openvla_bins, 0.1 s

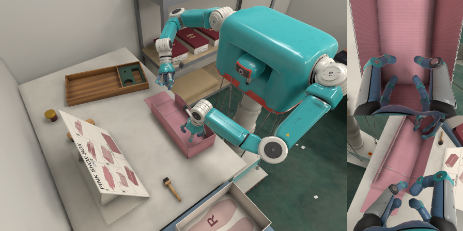R -25 -142 1161, 11 98 18, -96 15 -23, 6, tips 0 0 123, 19 0 91, 0 19 91, -19 0 91. L 86 84 1071, -12 48 87, 23 -84 50, 53, tips 0 33 123, 33 0 123, 0 -33 123, -33 0 123. Base. Camera 927, 0 -66 -75

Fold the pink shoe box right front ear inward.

128 128 128 128 128 128 12 128 128 128 128 128 128 128 128 128 128 128 128 128 135 137 128 128 128 109 128 128 128 128 128 128 128 128 128 128 128 128 128 128 128
